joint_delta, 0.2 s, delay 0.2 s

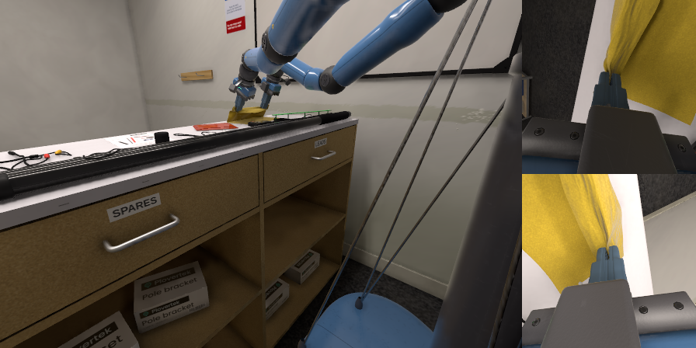R joints 13 52 63 6 -89 -95, 775 -350 965, 44 0 -90, 89 -11 44, 3. L joints -32 66 30 -11 -60 -53, 773 -177 967, 58 -17 -80, -82 -10 -57, 2. Torso joints 598. Camera -40 567 1041, 64 -69 -34, -74 -67 -2

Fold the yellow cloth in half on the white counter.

R532533426584436530502 L536498507668438486498
